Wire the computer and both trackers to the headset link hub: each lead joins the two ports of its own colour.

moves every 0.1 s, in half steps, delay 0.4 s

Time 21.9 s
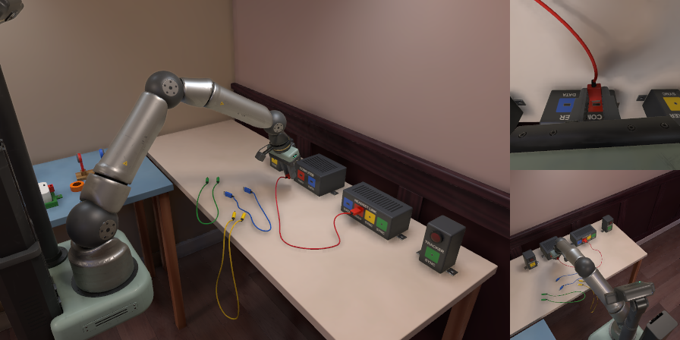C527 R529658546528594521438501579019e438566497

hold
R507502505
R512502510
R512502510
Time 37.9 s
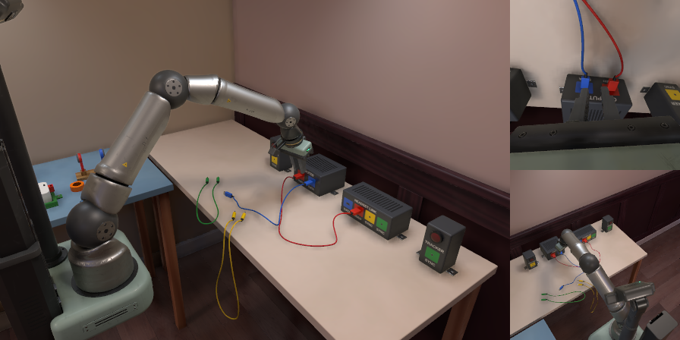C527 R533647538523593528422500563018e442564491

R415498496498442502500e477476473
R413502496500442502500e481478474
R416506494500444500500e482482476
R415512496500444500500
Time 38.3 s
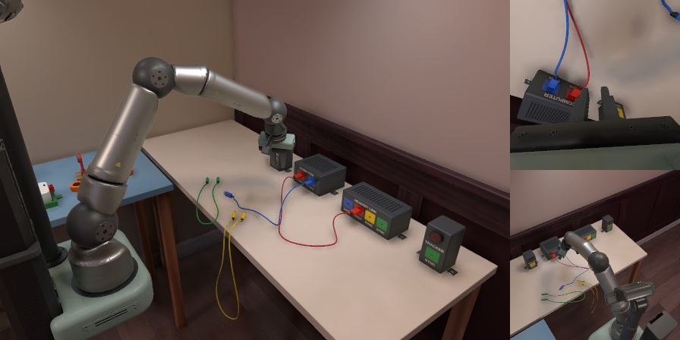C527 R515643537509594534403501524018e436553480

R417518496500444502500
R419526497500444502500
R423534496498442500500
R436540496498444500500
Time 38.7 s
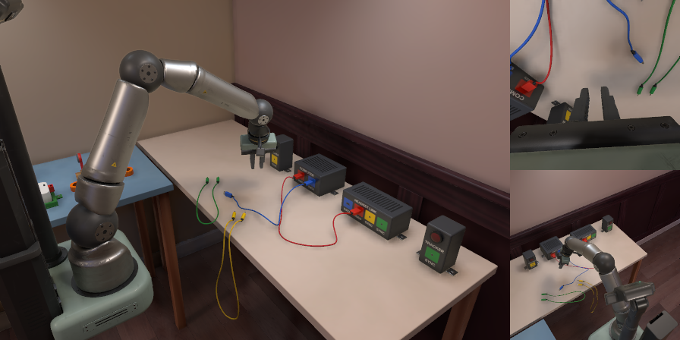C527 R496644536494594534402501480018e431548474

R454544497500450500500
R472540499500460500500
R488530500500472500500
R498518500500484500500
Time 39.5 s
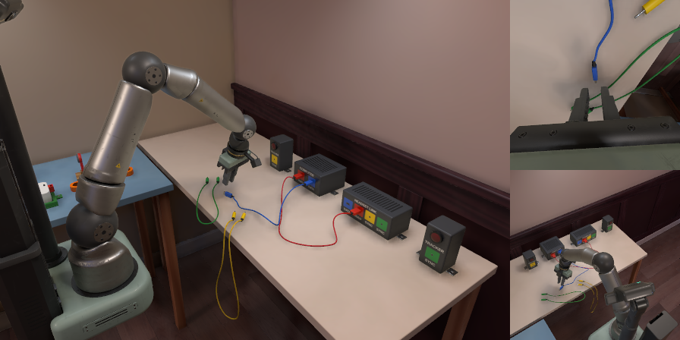C527 R473657535474594521438500422018e432549475

R496514497512500492500
R493526495526500483500
R491528492535500474500
R493528495538502471500
R497526493531502475500e505490464
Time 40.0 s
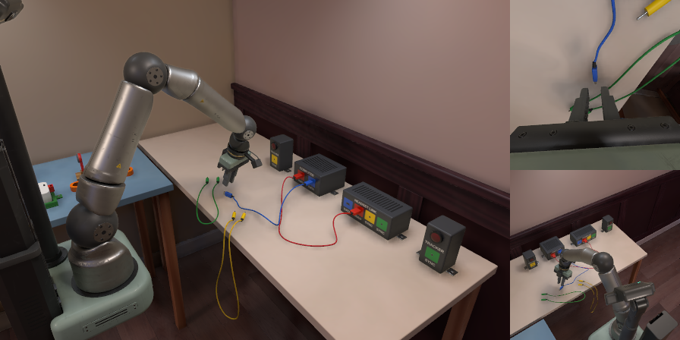C527 R473658535474594522440502420018e433550475

R501522494522500482500
R500518498
R500514500
R501510506500500500500
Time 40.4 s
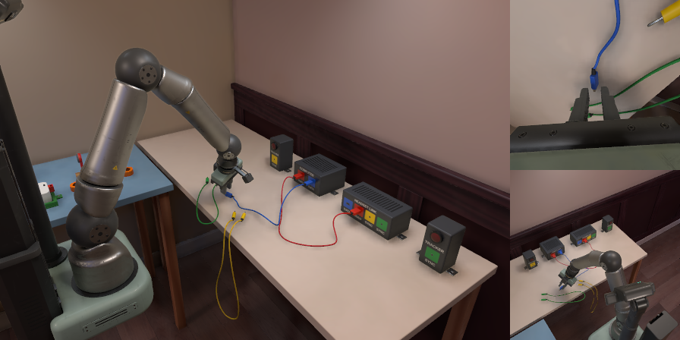C527 R471665533491588546443533425018e432546466

R504508509
R506508511
R504510511
R502510509490500510500
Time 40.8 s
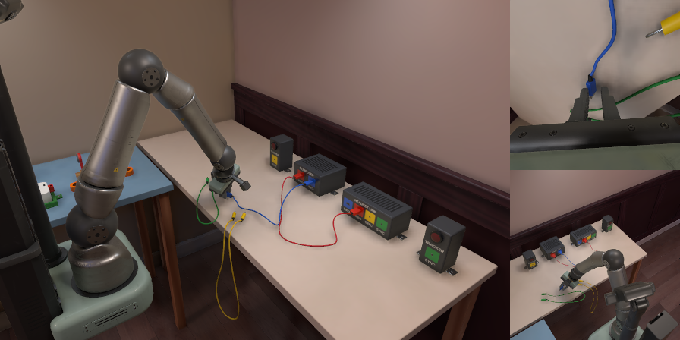C527 R471668533497585552445542428018e434546463

R499508506478500518500
R501504504474500521500
R500502500474500519497
R502502498484500511500
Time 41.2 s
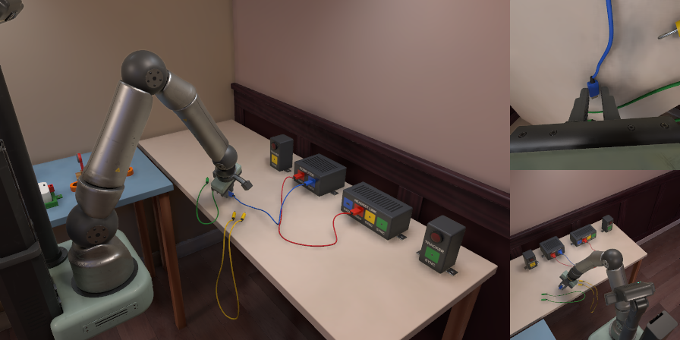C527 R472668535496586552445541428018e435547464

R500500498493500503496
hold
R500500502500500502500
R500502502490500508500
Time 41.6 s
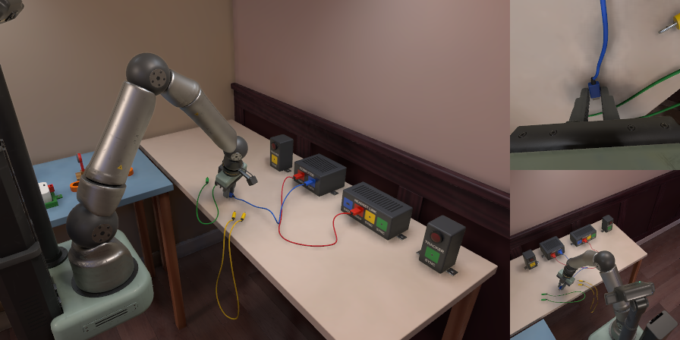C527 R473669536484592535440519422016e435550473

R500506500481500515496
R500508502481500515509
R502508500486500512500
R502510500
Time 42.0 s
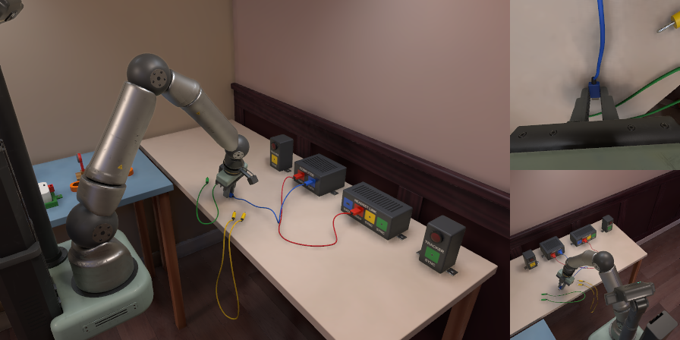C527 R473670535483593534440517422015e435550474

R502510500
R500510500500500500500
hold
R500508500
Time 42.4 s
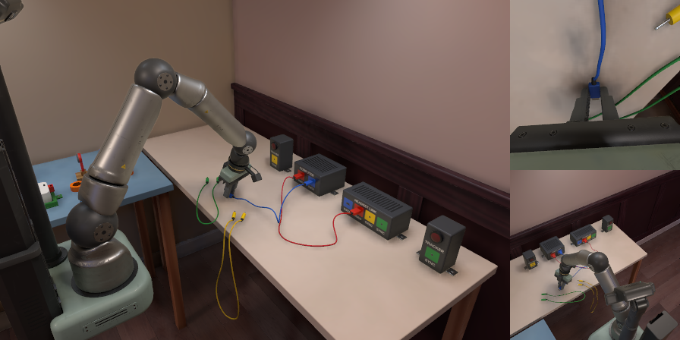C527 R473670535473594521439501421016e437554480

hold
R500506500500500500490
R500492500
R502474498
R509450498500510500500
R520436494500524500500
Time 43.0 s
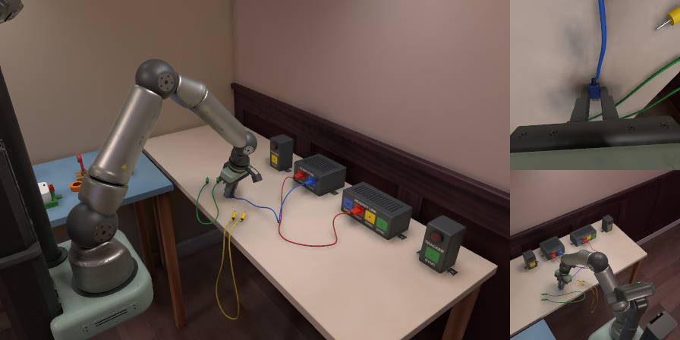C527 R473671535472594521439500421016e437555481

R542432482500536500500
R564436472500546500500
R578446464500550500500e494488480
R585456461500550500500e500494488
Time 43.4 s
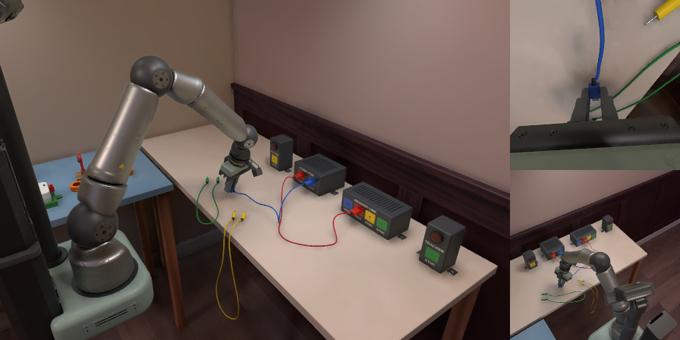C527 R474663535474594522435500424015e435552478

R589470458500550500500
R592478454500550500500
R593486452500550500500
R592490454500550500500
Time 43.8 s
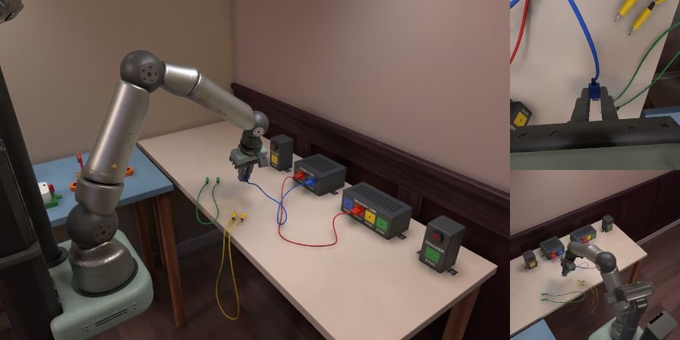C527 R489650528483594530412500452015e432548472

R594496455500550498500
R594502453500550498500
R594506453500552498500
R594512455500552500500e537530517
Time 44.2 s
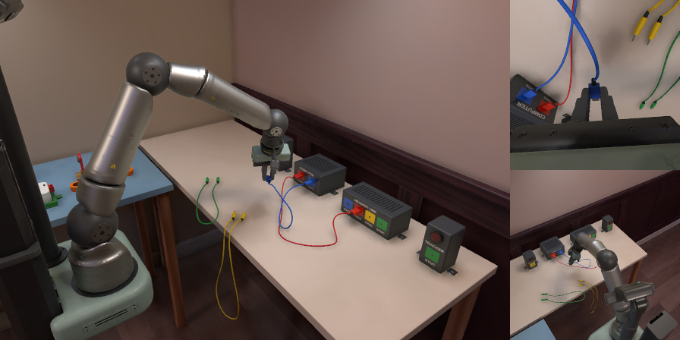C527 R510645518495594534401499489015e436549470

R592518456500550500500e541536522
R593526461500550498500
R592534467500550498500
R588540474500550498500
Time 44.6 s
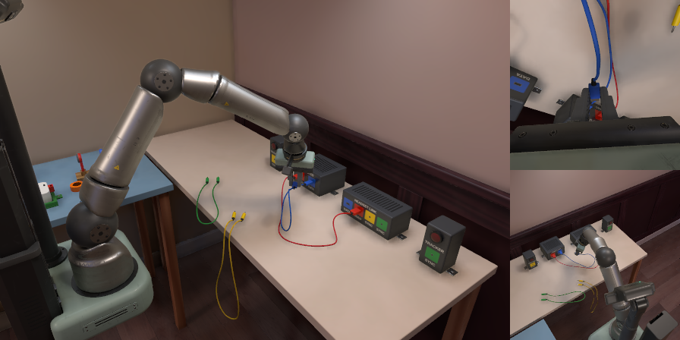C527 R528645509508594534403500523015e443553471

R574542488500546498500
R557540499500540498500
R538532505500530498500
R523522508500520498500
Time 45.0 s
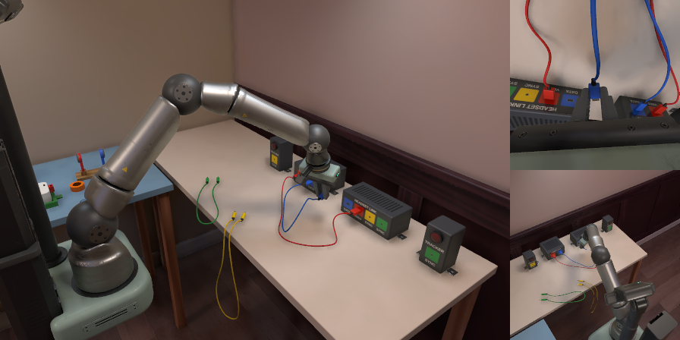C527 R551652500521594528422499563015e454562476

R509510506500510500500
R502504502500504500500
hold
hold
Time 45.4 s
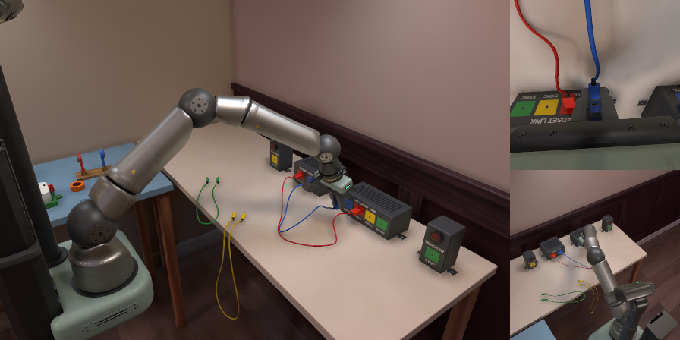C527 R562660500528594521440500580015e461573481

R506500503
R511500506
R513500509
R511500508
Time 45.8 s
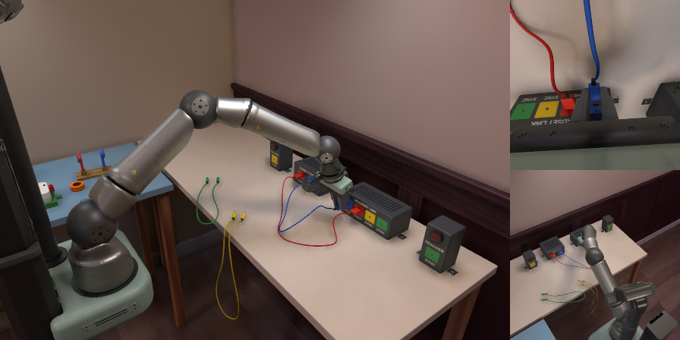C527 R563661500530593520445500583015e461574483

R511500508
R511500506
R513498509
R515498509
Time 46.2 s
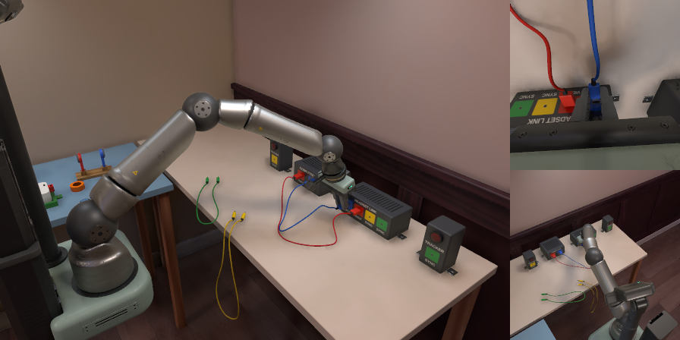C527 R566661502530593520445500583015e463576483

R514498511500500498500
R516500511
R518500512
R518500512
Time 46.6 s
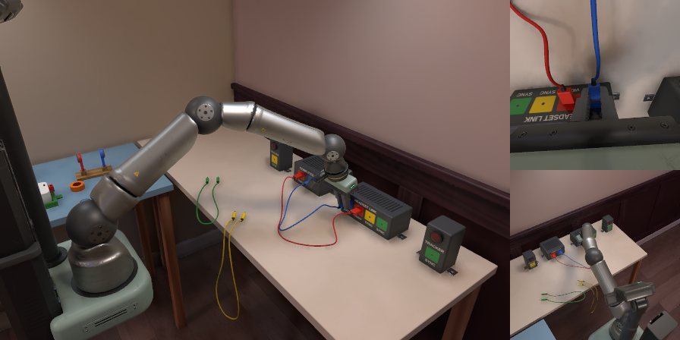C527 R567661503528594519445500583015e464578483

R518500514
hold
R516500511
hold
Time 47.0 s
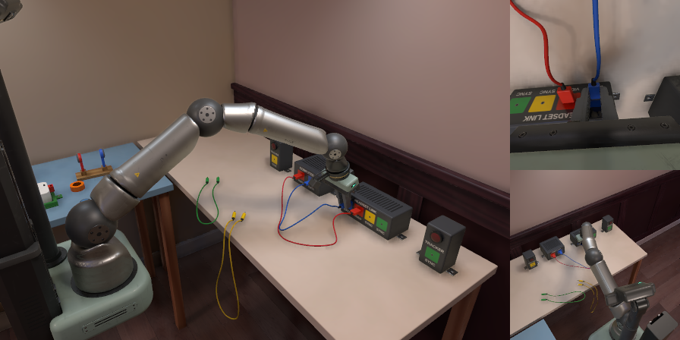C527 R568661503527595518444500583015e466580484

hold
hold
R514500511
R516500511
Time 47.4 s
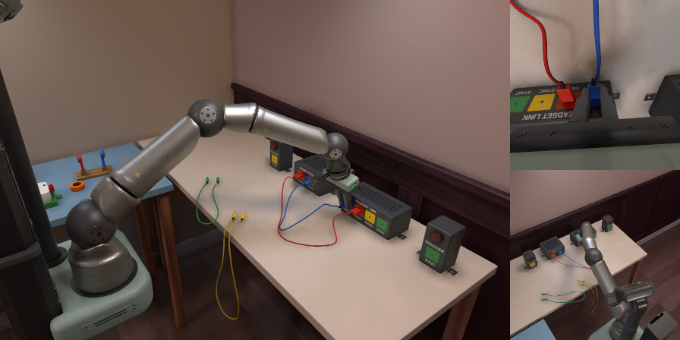C527 R568661503527594518445500583015e466581484

R518500512
hold
R515500509
R507502505
R504500503
R498500500
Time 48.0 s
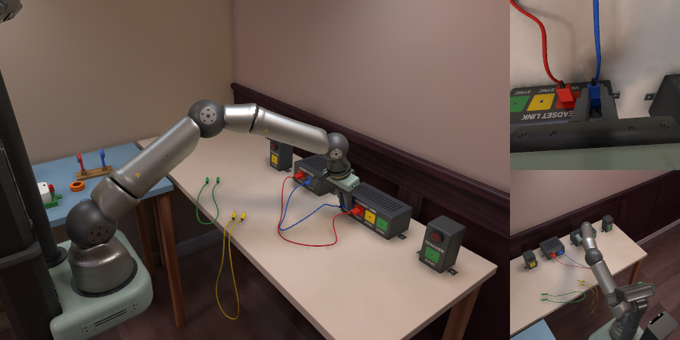C527 R568661503527595519444500583015e466581484

hold
R498500500
hold
hold
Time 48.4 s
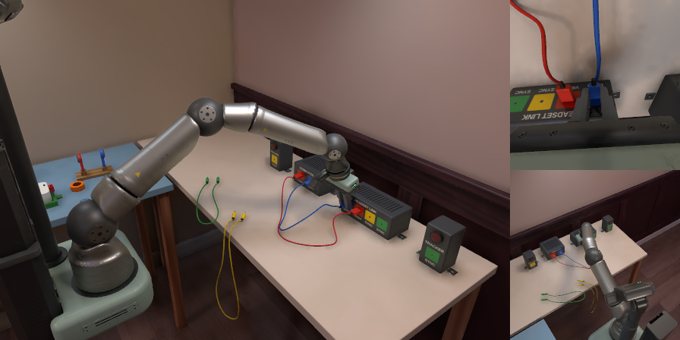C527 R568661503529594519445500583015e465580483

R498500500500500500512
hold
hold
hold
R498492498e497500506
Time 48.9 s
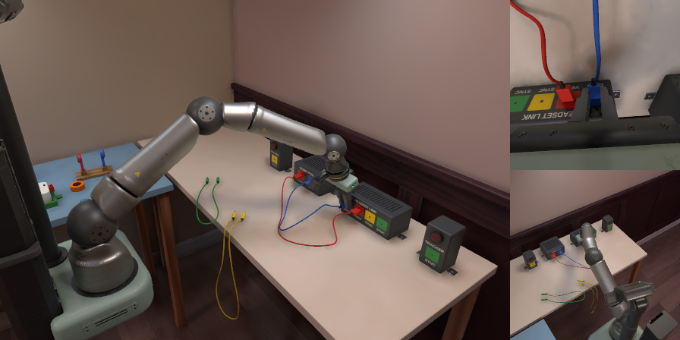C527 R568661503530593520445500583015e465579483

R495478495
R486462497500496500495
R474446497500490500500
R451444501500484502500
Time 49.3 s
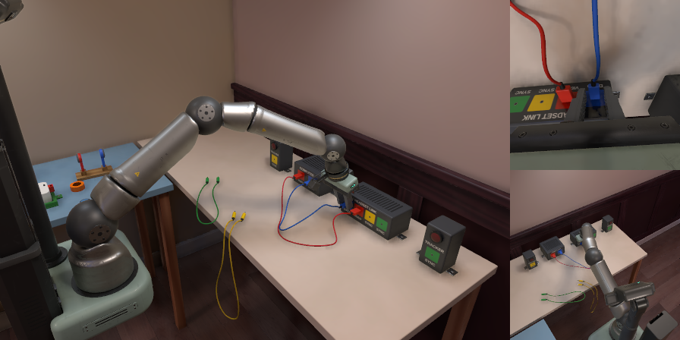C527 R568661503530593520445500583027e465579483

R422450502500480502500
R404462500500476500500
R396474501500474500500
R394486502498474502500e427440476
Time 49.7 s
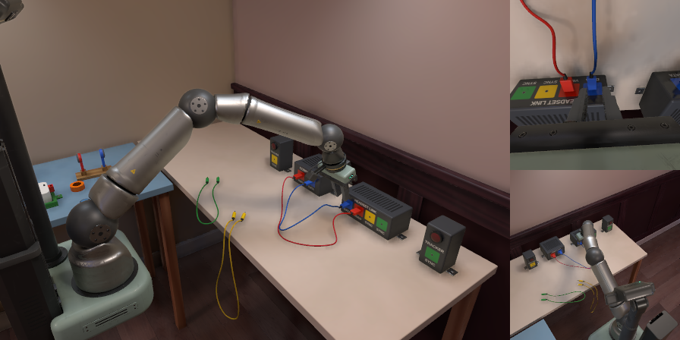C527 R563651502529593521440500580022e461574483

R390494501498474502500e430446474
R390500499500474502500
R392506500500474502500
R394514502500474502500
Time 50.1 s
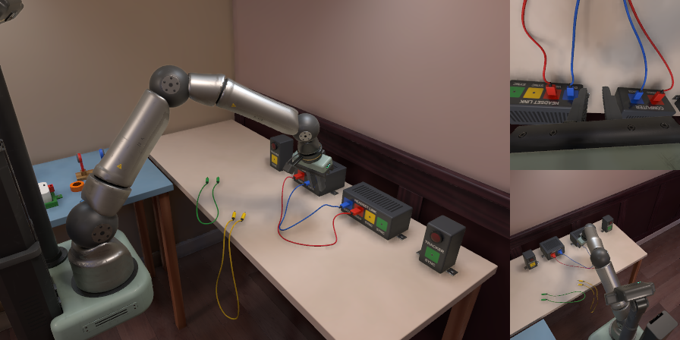C527 R542644503524593526427500568022e446558477

R394520502500474502500
R398528501500474502500
R400538501498474500500
R414544500498476500500
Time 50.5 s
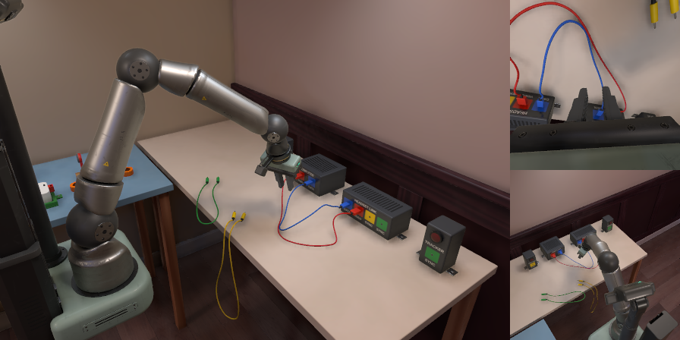C527 R518644503518594530414500552022e431546469

R435548500500478502500
R462546499500482502500
R482536499500488502500
R492522500500494500500
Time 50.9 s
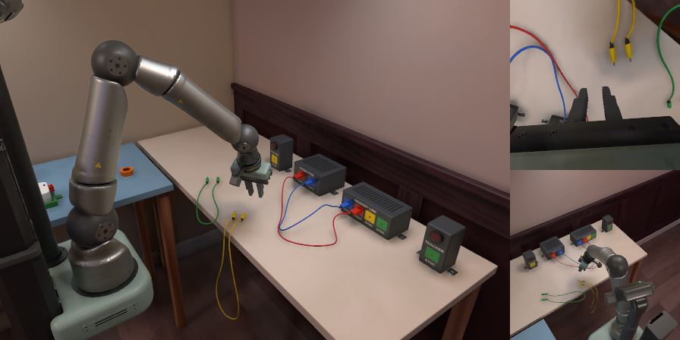C527 R495652503512594532406501534022e421541461

R500508500500498500500
R500502500
hold
hold
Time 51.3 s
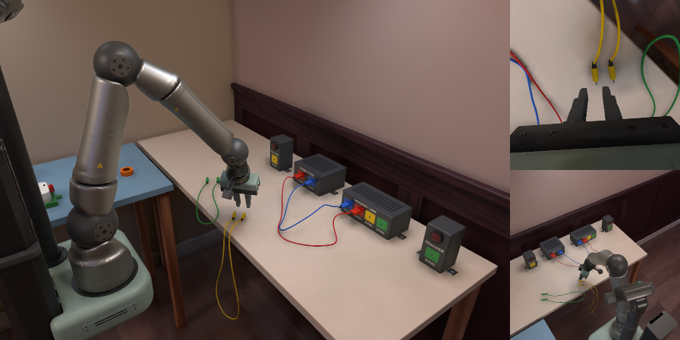C527 R487660502508594533403500522022e422541461

R498510498500498500500
R497522495
R497530495
R498532498e517510517
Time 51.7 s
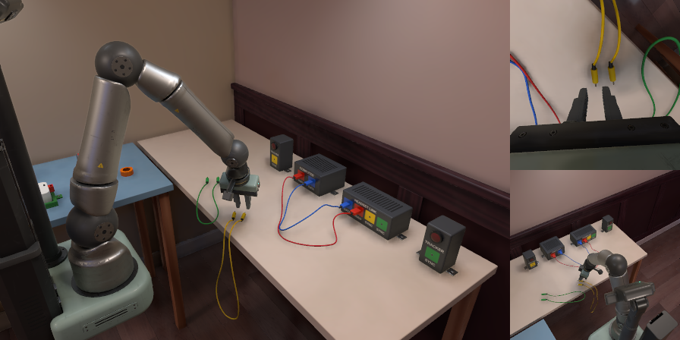C527 R487661502507594533402500522022e423541461

R500528500e515510517
R500522500e512508510
R500518500
R500514500
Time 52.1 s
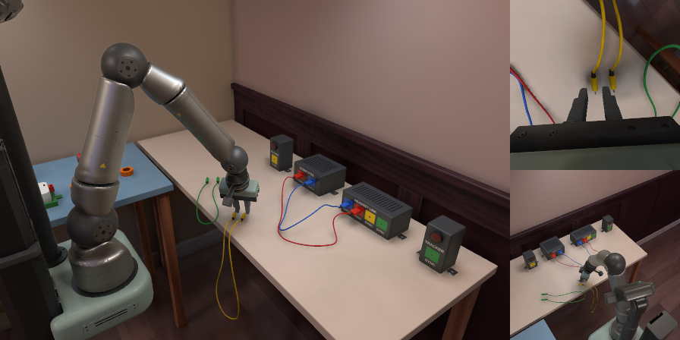C527 R487666502507594533402500521022e426542463

R500508500
hold
R500506500500500500478
hold
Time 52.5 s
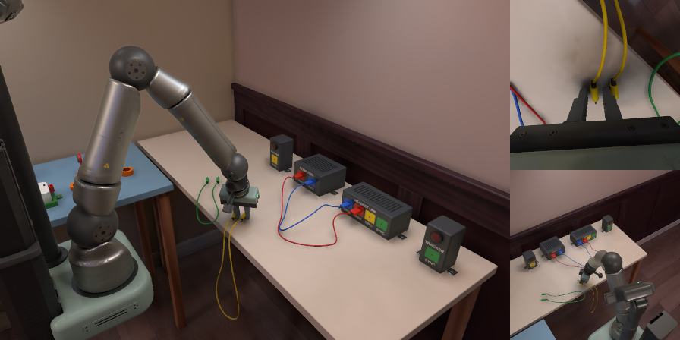C527 R487671502507594533402500521022e429545466

hold
hold
hold
hold
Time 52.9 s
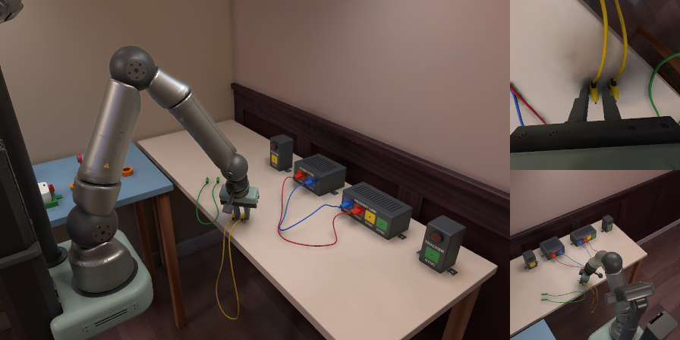C527 R487671502507594534402500521010e429545466

hold
R500492500
R502474498
R509448498500504500500
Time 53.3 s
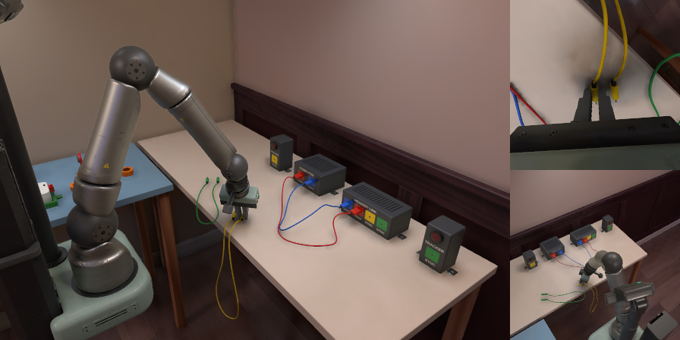C527 R487671502507594534402500521009e429545466

R522434494500510500500
R547428487500516500500
R569430481500520500500
R586444474500522500500
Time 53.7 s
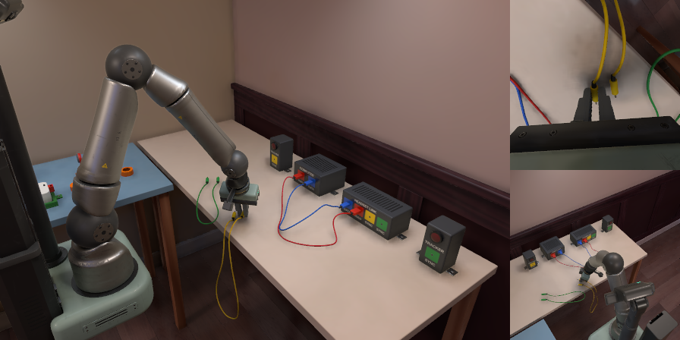C527 R487667501507594533402500521009e427544464

R595458469500524500500
R600470468500524500500
R602478467500522498500e549524530
R604488465500522498500
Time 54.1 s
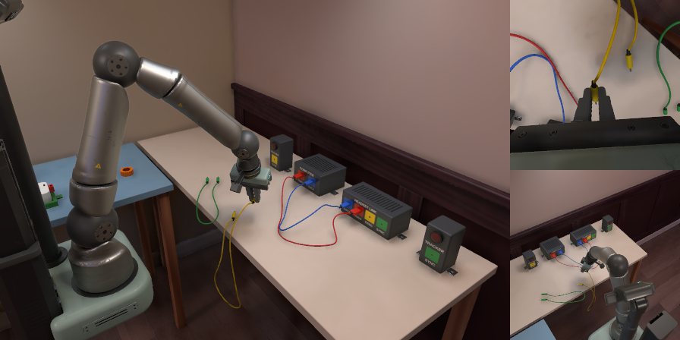C527 R499651498512594532406500534009e422541460

R602496467500524500500
R602504465500524500500
R602510467500522498500
R602518467500522498500
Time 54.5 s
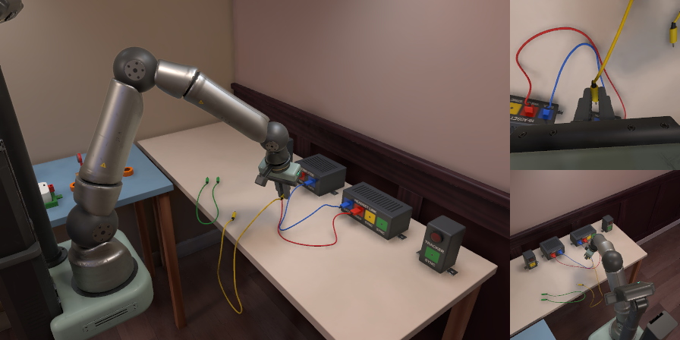C527 R522645491517594530413500550009e431545465

R601526470500524498500
R600536476500524498500
R595542483500522498500e571574513
R580546495500520498500
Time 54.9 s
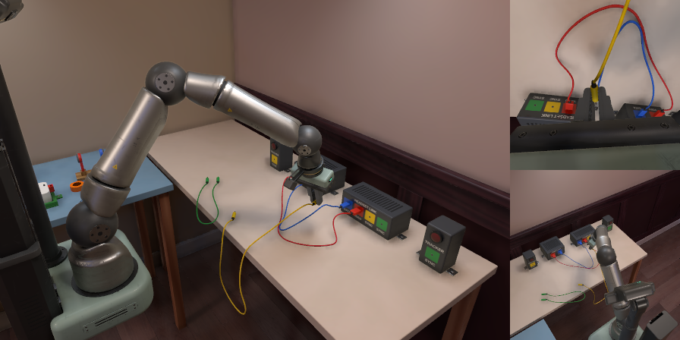C527 R545646483522594526424500565009e446554470

R560542505500518498500
R539532509500514498500
R523522508500510498500
R509510504
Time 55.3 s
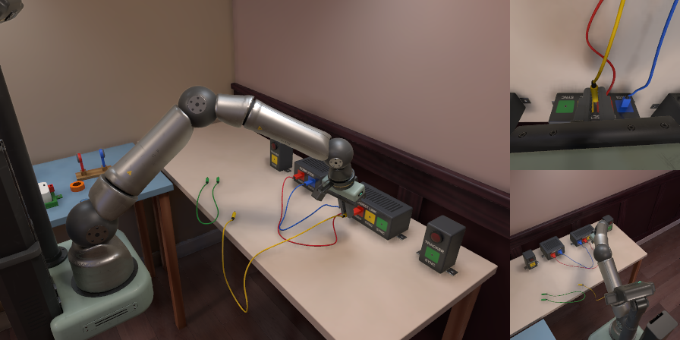C527 R566655479526594522436500577009e463569472

R502502502500502500500
hold
hold
hold
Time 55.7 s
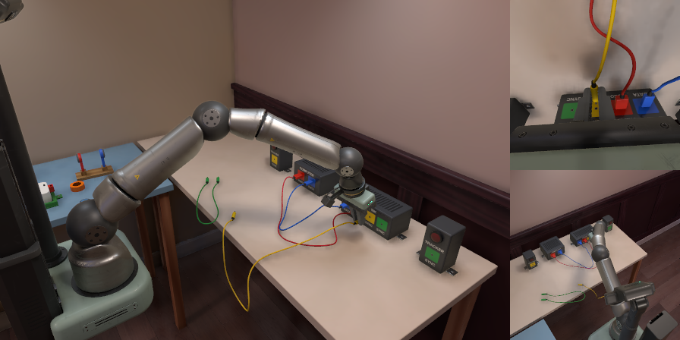C527 R574661481529594520444500583009e470579474

hold
R507500503
R513502507
R513502507
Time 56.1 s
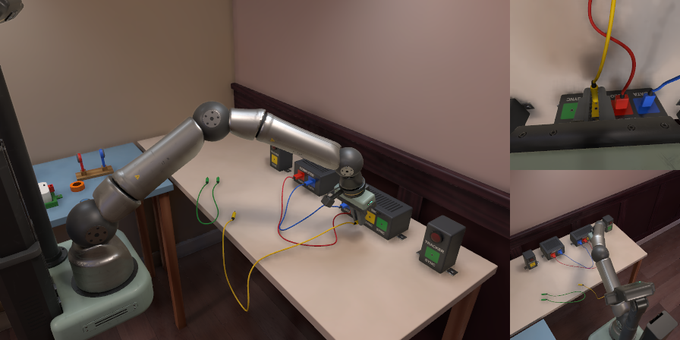C527 R574661481529594519444500583009e470579475

R511500506
R511500506
R511500508
R511498508
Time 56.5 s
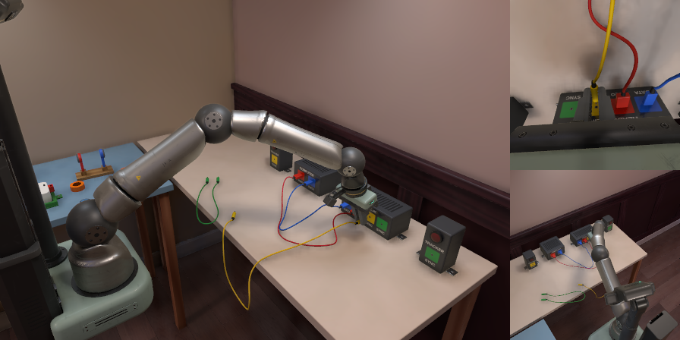C527 R576662482529594519444500583009e472581475

R511498508
R513498509
R513500509
R513498509
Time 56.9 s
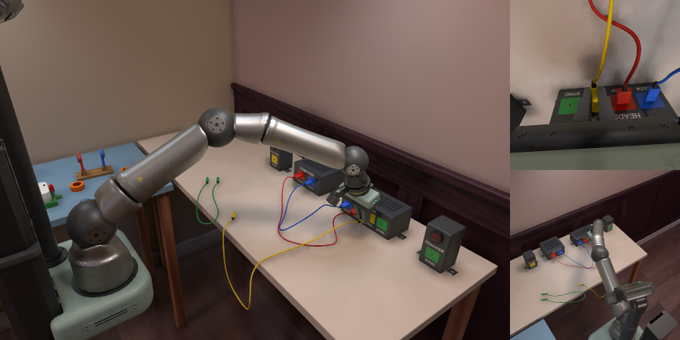C527 R578661483529594519444500583009e473583474

R513498509
hold
hold
R516500511503500494500
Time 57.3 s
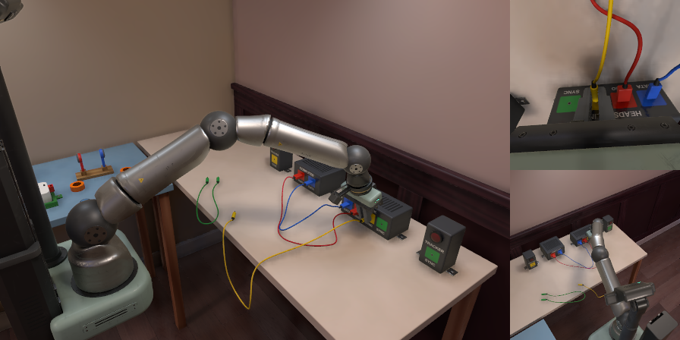C527 R579661484528594519444500583009e475586474

R522502514
R522500514501500496500
R520500514500502498500
R518502512503502494500
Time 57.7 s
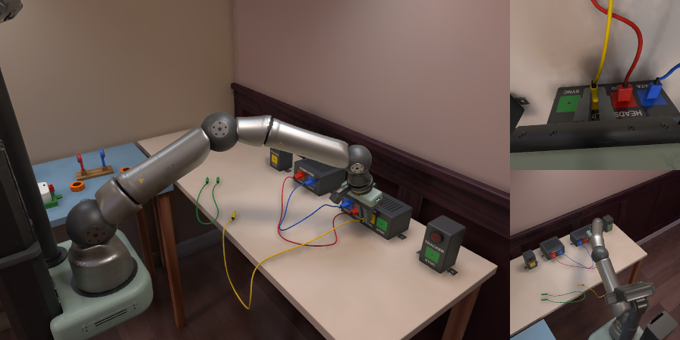C527 R579661484527594519444500583009e475586474

R518502512506500491500
hold
R518502512501500494500
hold
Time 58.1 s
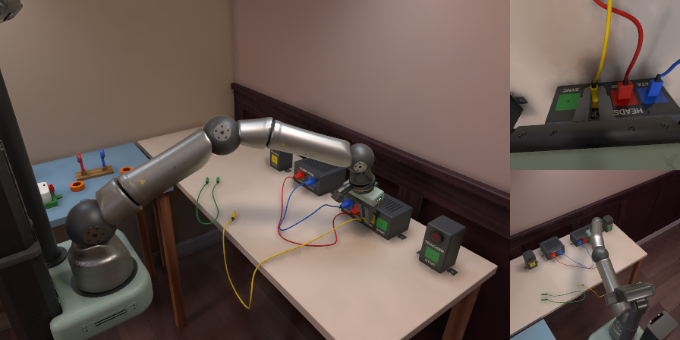C527 R580661485526595518444499583009e477589474

hold
hold
R520502514
hold
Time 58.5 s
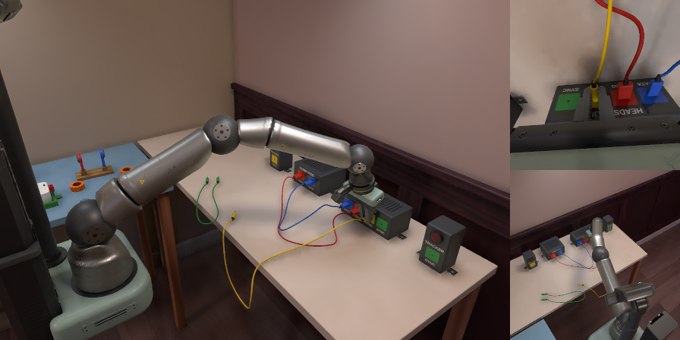C527 R580661485527595519444499583009e476588474

R518502512
R513500509
R507500505
R502500502
R498500500
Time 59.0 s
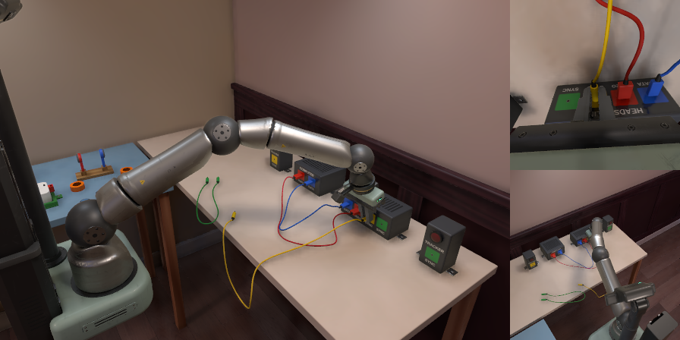C527 R580662485526595519444499583009e477589474

hold
R498500500
hold
hold
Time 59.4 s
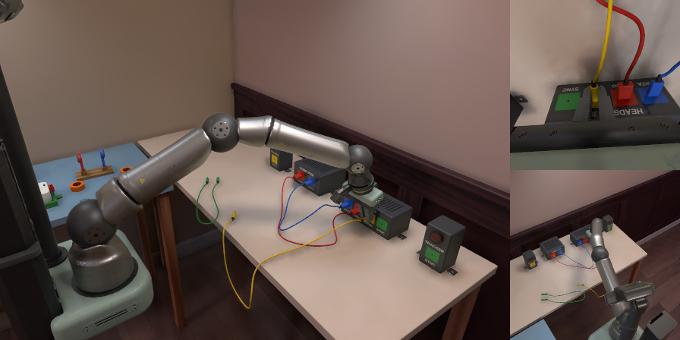C527 R580662485529594519444500583009e476587474

R496500499500500500513
hold
hold
hold
R498492498
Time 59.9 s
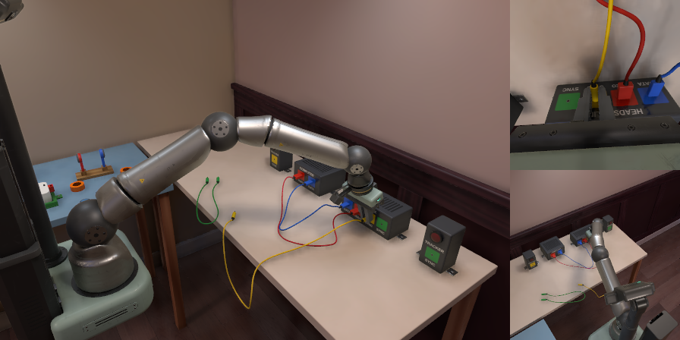C527 R580662485529594519444500583009e475586474

R497478495
R486462497500498500500
R473450503500492500500e475464505
R451446511500486500500
